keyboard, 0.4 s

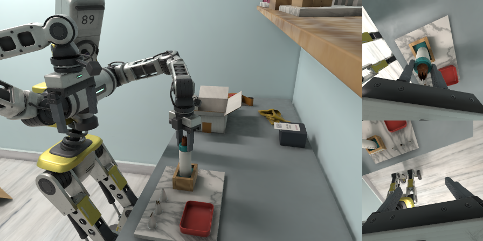R -260 258 603, 0 100 0, -30 0 -95, 110. L 3 460 811, 0 100 0, 67 0 -74, 41. Base. Camera 632, -1 41 91, 100 2 0

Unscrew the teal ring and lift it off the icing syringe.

L> q48 x40
